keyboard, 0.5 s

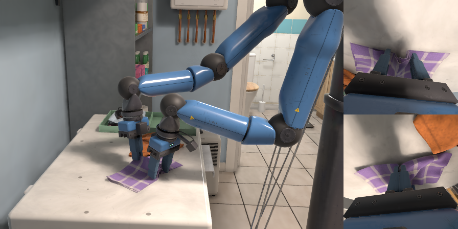R -102 460 1057, 11 99 -10, 65 0 76, 4. L -29 479 990, -18 97 14, -64 -1 -77, 49. Base. Camera 502, 1 29 96, 100 -2 0

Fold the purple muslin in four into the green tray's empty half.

R> x4 L> x21
